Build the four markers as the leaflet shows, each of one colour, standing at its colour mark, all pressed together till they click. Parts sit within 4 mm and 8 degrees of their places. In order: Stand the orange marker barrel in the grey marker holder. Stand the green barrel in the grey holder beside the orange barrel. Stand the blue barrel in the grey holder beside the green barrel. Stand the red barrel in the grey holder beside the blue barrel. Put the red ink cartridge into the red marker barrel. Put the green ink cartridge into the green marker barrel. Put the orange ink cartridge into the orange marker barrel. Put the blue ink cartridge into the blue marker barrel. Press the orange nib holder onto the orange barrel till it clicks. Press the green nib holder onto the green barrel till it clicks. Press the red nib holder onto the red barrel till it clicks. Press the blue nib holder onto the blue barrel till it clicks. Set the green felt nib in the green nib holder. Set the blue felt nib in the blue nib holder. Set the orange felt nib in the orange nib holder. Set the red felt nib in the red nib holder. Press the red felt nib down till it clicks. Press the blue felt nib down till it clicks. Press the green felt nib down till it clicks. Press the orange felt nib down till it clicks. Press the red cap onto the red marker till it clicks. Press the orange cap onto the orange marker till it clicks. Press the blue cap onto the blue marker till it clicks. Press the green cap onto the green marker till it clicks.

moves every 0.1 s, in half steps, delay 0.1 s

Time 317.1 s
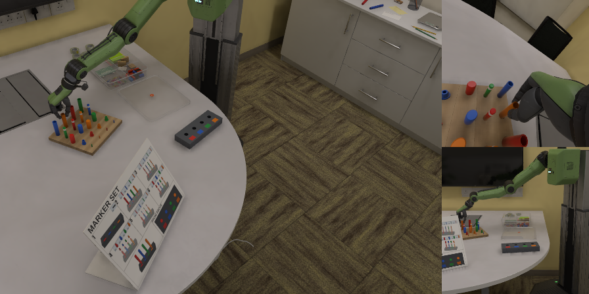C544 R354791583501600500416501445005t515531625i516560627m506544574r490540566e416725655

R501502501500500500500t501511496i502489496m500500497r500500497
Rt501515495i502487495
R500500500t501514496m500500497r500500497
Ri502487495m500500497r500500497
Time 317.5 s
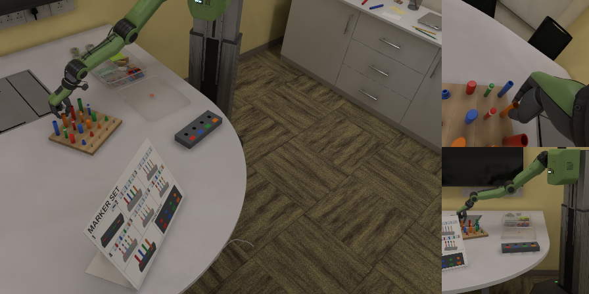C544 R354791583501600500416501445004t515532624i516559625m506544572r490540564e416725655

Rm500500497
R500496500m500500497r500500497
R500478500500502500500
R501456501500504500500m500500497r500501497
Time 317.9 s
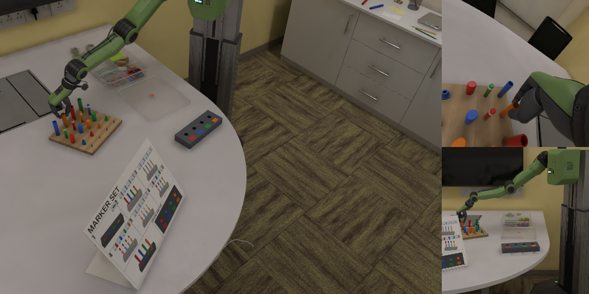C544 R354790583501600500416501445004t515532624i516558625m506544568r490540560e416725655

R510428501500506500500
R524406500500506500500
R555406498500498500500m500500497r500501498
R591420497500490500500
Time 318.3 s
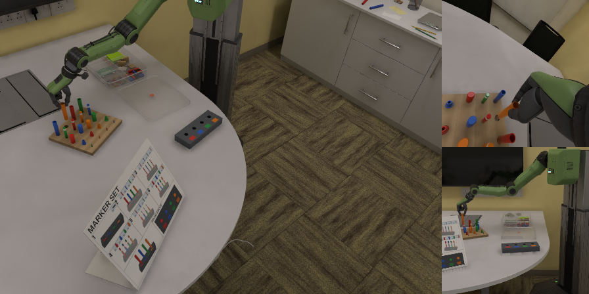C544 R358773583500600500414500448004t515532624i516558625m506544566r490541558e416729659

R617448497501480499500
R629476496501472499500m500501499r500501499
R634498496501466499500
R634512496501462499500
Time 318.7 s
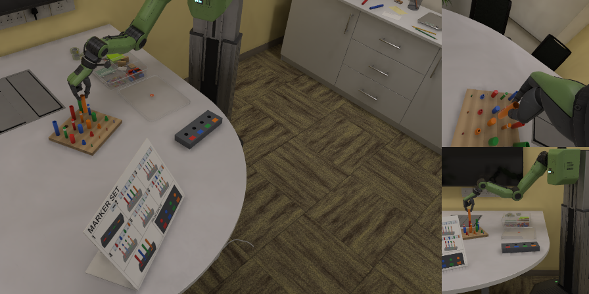C544 R382764583500600500424500435005t515532624i516558625m507545563r490543556e424738665

R636522495501458499500
R636528495501456499500
R636534495501456499500
R630538495500456500500
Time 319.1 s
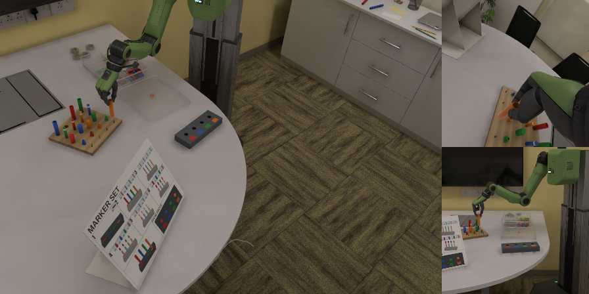C544 R411768583500600500448500414005t515532624i516558625m507545563r490543556e440747668

R619538496500460500500
R605534496501464499500
R585528498501472499500
R561522498499480499500
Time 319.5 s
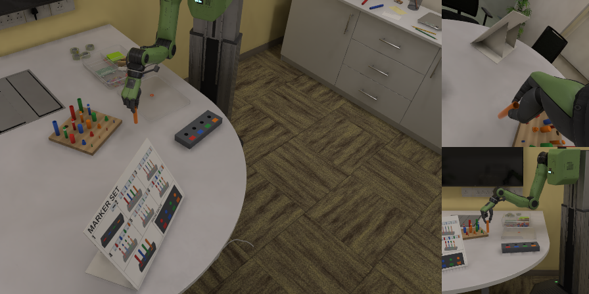C544 R435776582500600501475501403005t515532624i516558625m507545563r490543556e457752671

R534514498499490499500
R513504501500496500500
R503500500
hold
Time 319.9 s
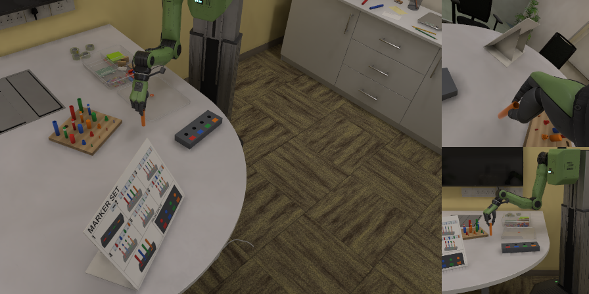C544 R441778582500600500482500402005t515532624i516558625m507545563r490543556e464753672

B500500501
B495500508
B487500521
R503498503 B479499536
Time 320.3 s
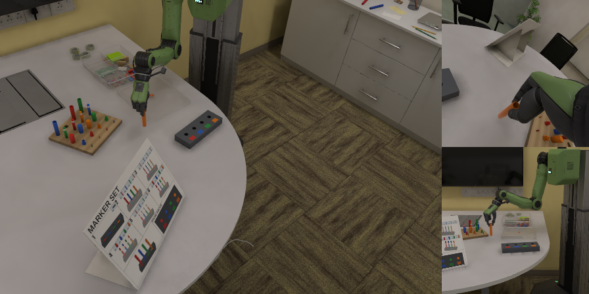C544 R443779582500600501484501401005t515532624i516558625m507545563r490543556e464753672

R504496504t503514496 B472499549
R503498503500500500500 B465498558
R501500501 B460498567
B457497571
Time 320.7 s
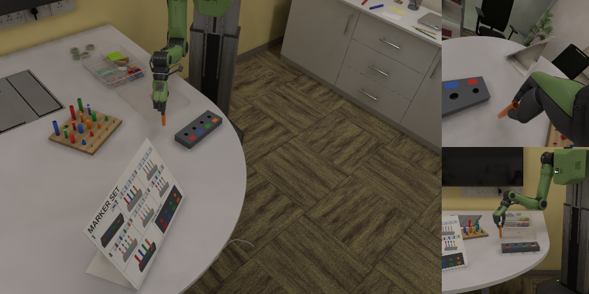C544 R467779586500600501499501400005t516532624i516558625m507545563r490543556e472753677

B457497572
Rt500513496 B458497570
B461497565
B465498557
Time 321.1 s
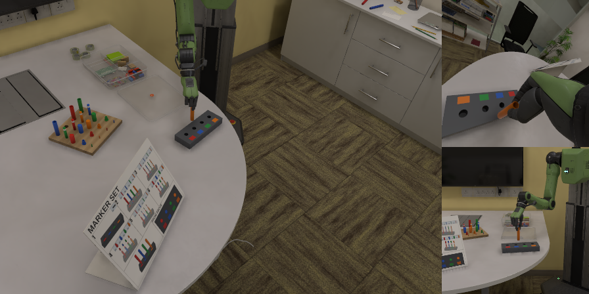C544 R498778598500600501521500402005t516532624i516558625m507545563r490543556e483753688

B472498545
R499500499 B480499533
B488499518
hold
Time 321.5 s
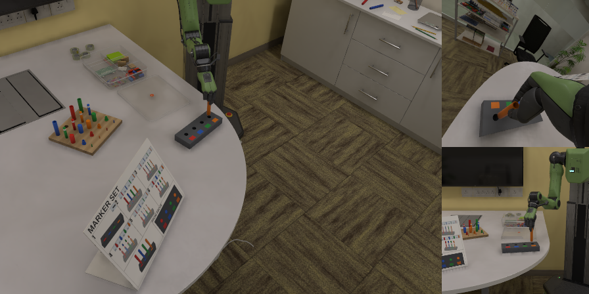C544 R514778608500600500533500406005t516532624i516558625m507545563r490543556e489753696

R500502497
hold
R500500500
hold
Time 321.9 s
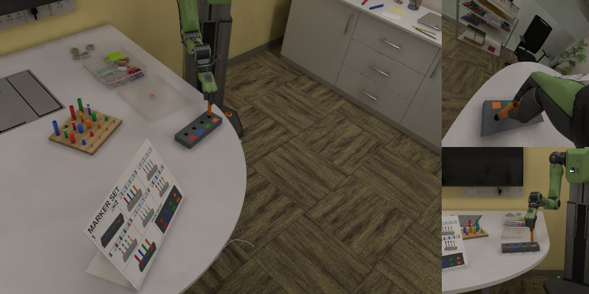C544 R514779608500600501534501406005t516532624i516558625m507545563r490543556e489753697

hold
hold
hold
hold
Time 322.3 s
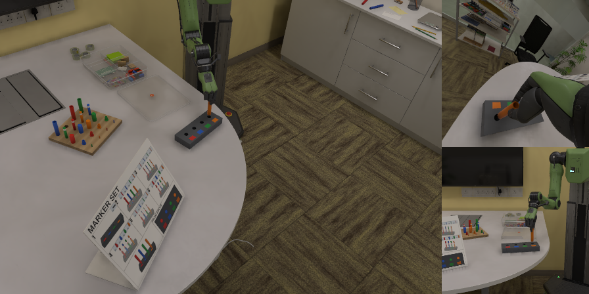C544 R514779608500600501534501406005t516532624i516558625m507545563r490543556e489753697

hold
R502510504
R503520505
R502520504
R501514501
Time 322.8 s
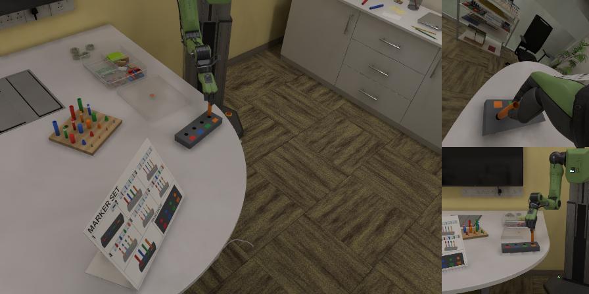C544 R514781609500600501534501406005t516532624i516558625m507545563r490543556e489753698

R500512500
R501514499
R500526500
R500536500
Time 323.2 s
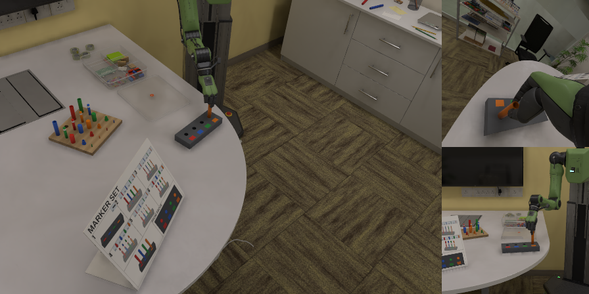C544 R514784609500600501534500406005t516532624i516558625m507545563r490543556e489754699

R500530500
R500518500
hold
R500502500499500499500
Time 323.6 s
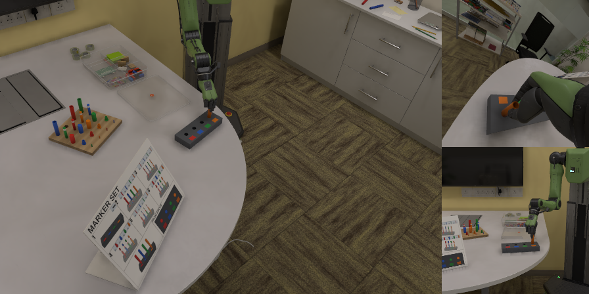C544 R514790609500600501534501406005t516532624i516558625m507545563r490543556e489754700

hold
R500498500500500500500
hold
Rt500510497i501490497
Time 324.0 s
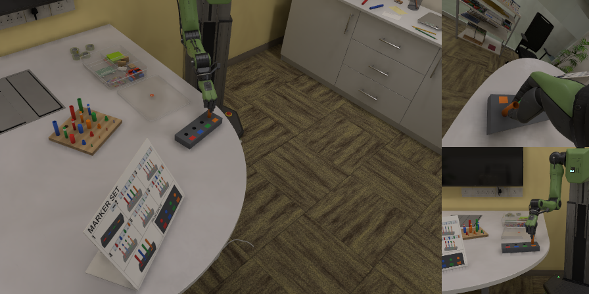C544 R514790609500600500533500406005t516532624i516558625m507545563r490543556e488754701

Rt500503499i500497499
R500498500t500499500i500501500
R500496500t500498500i500502500
R500492500t500497500i500503500
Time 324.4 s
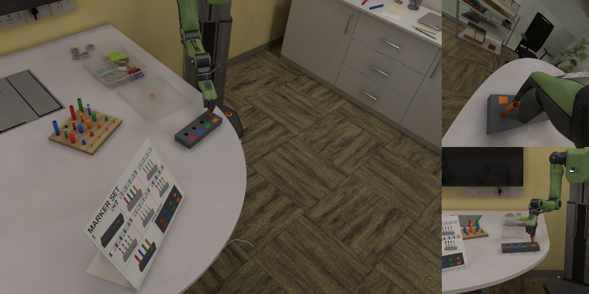C544 R514790609500600500533500406006t515531624i516560626m507545563r490543556e488754701

R500478500t501496500i500504500
R494462500500502500500t500492500i499510500m500498503r500498504
R462458501500512500500t500494500m500499503r500497506
R422464500500526500500m500499507r500498508
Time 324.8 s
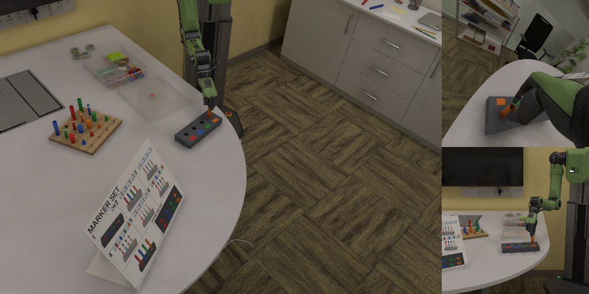C544 R514785609500600500533500406014t516526624i516565626m507545564r490542556e488754700

R391474502500538500500m500500506
R375480502500546500500m500500506r500500504
R371486501500550500500m500500502
R371488501501550501500m500500502
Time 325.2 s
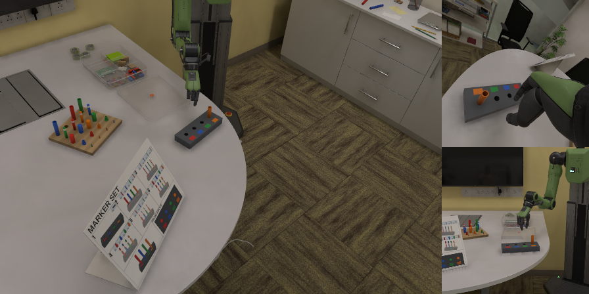C544 R493779609500600500507500400020t515522624i515571626m507543571r490540564e473755700

R373490502501552501500m500500502r500500501
R374492501500554500500
R377494500500554500500
R383494503501552501500
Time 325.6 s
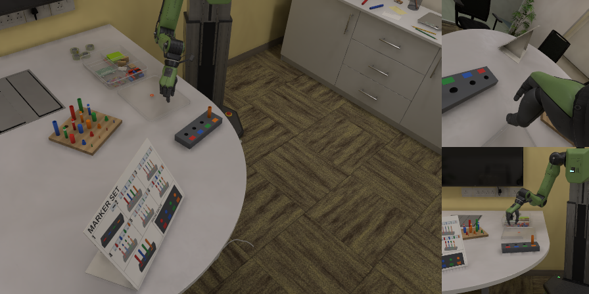C544 R465777609501600500468500405020t515522624i515571626m507543573r490540566e452752700

R390494501501552501500
R392496501499554501500
R397496502499554501500
R402496502500554500500
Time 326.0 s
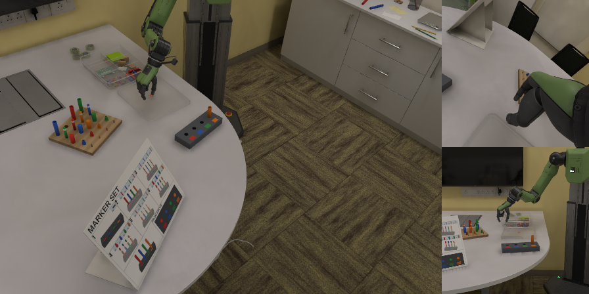C544 R441776609501600500433500426020t515522624i515571626m507543574r490540566e438745698

R408496501500554500500
R409498503501552501500
R412498502501552501500
R412498502500554500500
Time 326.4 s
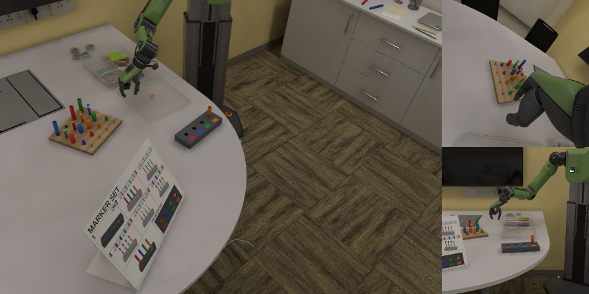C544 R421776609501600500409500459020t515522624i515571626m507543574r490540566e431739693

R411500504499552501500
R405502504500552503500
R393504504501548501500
R383504503501542501500
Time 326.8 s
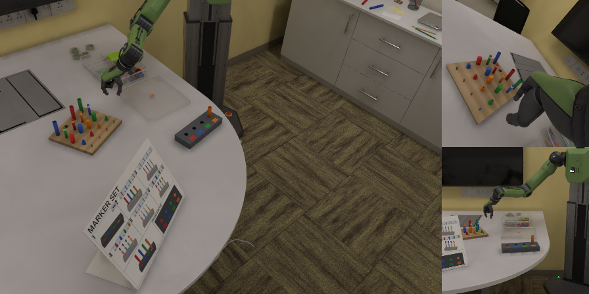C544 R401776609500600500400500498020t515522624i515571626m507543574r490540566e428733685

R380508503499526501500
R387512504499508501500
R405516504499492501500
R428518503499484501500
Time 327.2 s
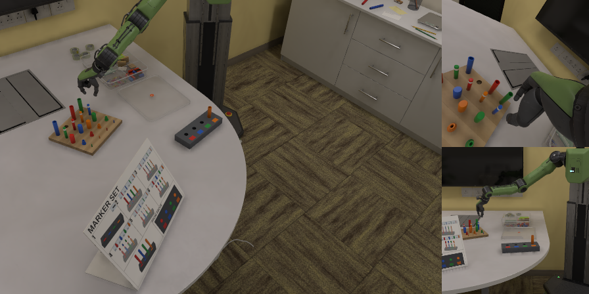C544 R376779610501600500402501519020t515522624i515571626m507543574r490540566e425722675

R456522501499482501500
R482524500499484501500
R496518499
R500508500
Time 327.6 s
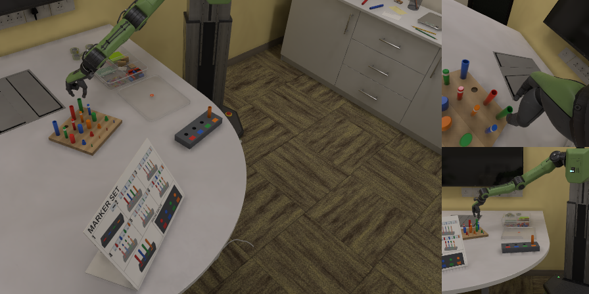C544 R365783610500600500400500509020t515522624i515571626m507543574r490540566e424718673

R500502500500498500500
hold
hold
hold
